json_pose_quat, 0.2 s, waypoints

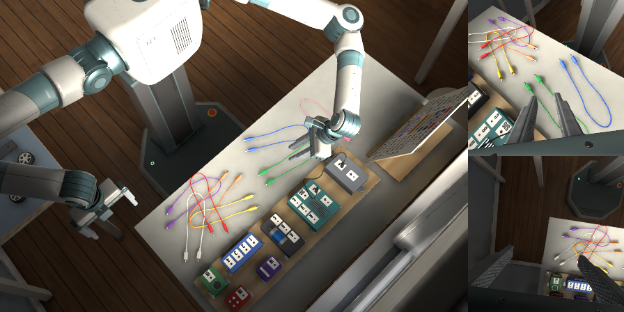R 394 -456 353, 0 0 -100, 0 100 0, 128. L 548 112 132, -38 -39 -84, -72 70 0, 34. Base. Camera 937 -375 1589, -33 21 -92, 68 73 -7
{"right": {"position": [0.394, -0.456, 0.353], "rotation": [0.001, 0.000, -1.000, -0.002], "gripper": 0.128}, "left": {"position": [0.548, 0.112, 0.132], "rotation": [0.262, 0.373, -0.883, 0.111], "gripper": 0.034}, "base": [0.000, 0.000, 0.000]}

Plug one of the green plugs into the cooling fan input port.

{"left": {"position": [0.530, 0.109, 0.113], "rotation": [0.320, 0.475, -0.797, 0.191]}}
